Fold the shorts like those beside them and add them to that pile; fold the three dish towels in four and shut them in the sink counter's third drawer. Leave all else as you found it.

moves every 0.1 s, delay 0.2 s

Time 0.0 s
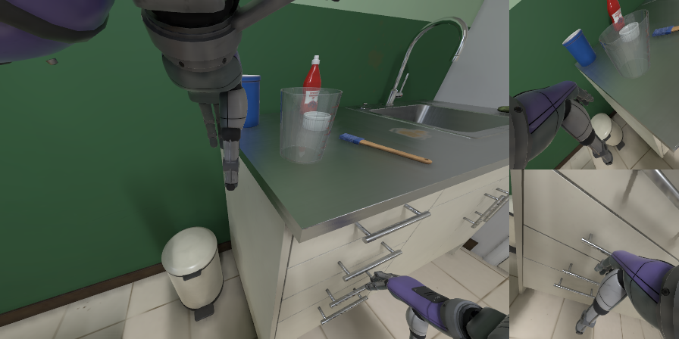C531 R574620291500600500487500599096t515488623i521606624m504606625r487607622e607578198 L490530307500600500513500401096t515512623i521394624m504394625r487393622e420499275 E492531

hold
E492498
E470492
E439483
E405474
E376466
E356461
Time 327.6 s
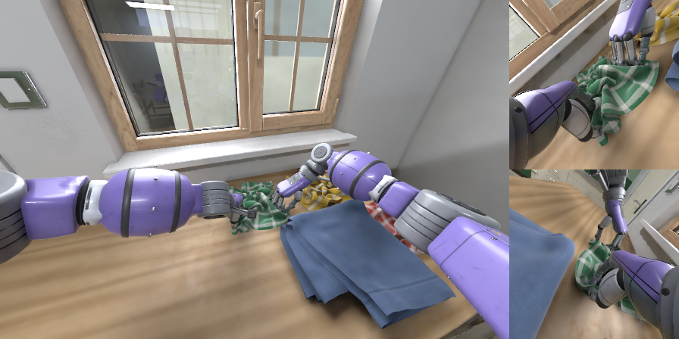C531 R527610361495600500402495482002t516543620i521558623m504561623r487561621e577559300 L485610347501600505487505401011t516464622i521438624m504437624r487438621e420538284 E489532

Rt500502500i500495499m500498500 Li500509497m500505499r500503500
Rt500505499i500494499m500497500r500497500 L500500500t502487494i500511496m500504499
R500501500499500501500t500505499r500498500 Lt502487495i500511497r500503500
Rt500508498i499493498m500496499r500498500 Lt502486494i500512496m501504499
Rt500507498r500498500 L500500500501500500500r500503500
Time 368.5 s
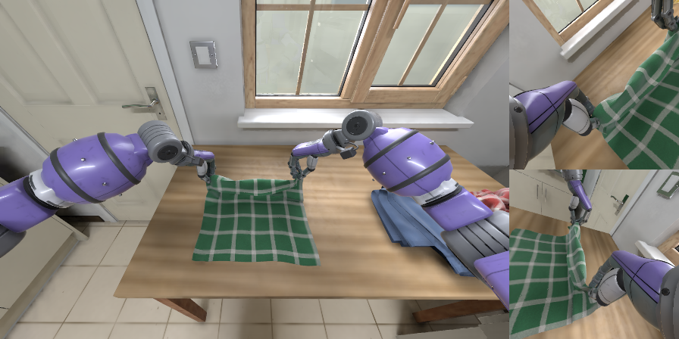C543 R534600350495600493417500556000t515542622i518558626m503555625r487550622e591569278 L461605350502600493468494405000t515456622i518442625m504446625r487449621e398559278 E500543

R500515488495500500500 L500512490495500500500
R500515487494500500500 L500513489494500500500
R500515488493500500500 L499513489493500500500
R500515487493500500500 L500513489493500500500
R500513486494500500500 L500510489494500500500
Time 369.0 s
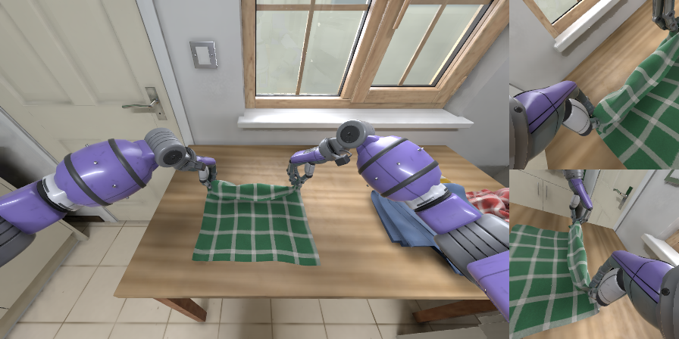C543 R534608344494598482417505556000t515542622i518558626m503555625r487550622e591572277 L461612345502599483468485406000t515456622i518442625m504446625r487449621e399561277 E500543

R500511484494500500500 L500509488494500500500
R500511483493500500500 L500508487494500500500
R500511482493500500500 L500508486493500500500
R500510483494500500500 L500507487493500500500
R500510483494500500500 L500507487493500500500
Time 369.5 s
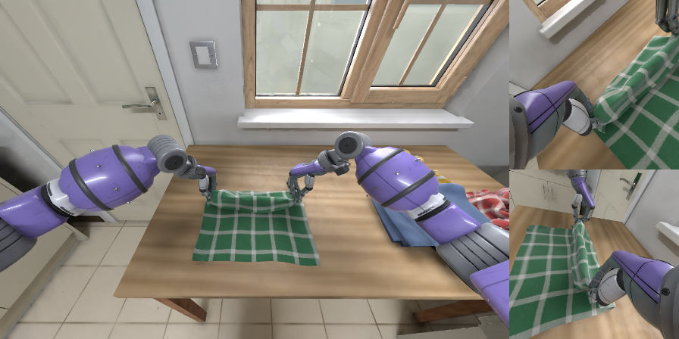C543 R534614335494596471417512555000t515542622i518558626m503555625r487550622e592574274 L461616338502596472468474409000t515456622i518442625m504446625r487449621e399562276 E500543

R500508482494500500500 L500506487494500500500
R500506480494500500500 L500505487495500500500
R500505480495500500500 L500504486495500500500
R500505481495500500500 L500504486495500500500
R500505481495500500500 L500504487495500500500
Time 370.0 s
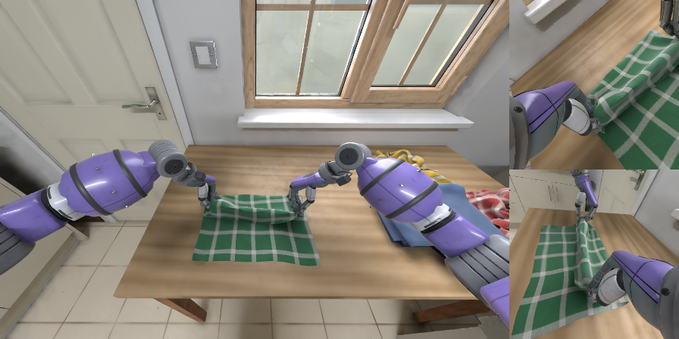C543 R534617326494593463418517554000t515542622i518558626m503555625r487550622e595576269 L461619331502593463468466412000t515456622i518442625m504446625r487449621e398563275 E500543

R500505481495500500500 L500504487496500500500
R500503480 L500503487497500500500e496498498
R500502480498500501500e511498490 L500502487497500500500
R500501481498500500500 L501501488
R500501482498500500500 L501501488498500500500
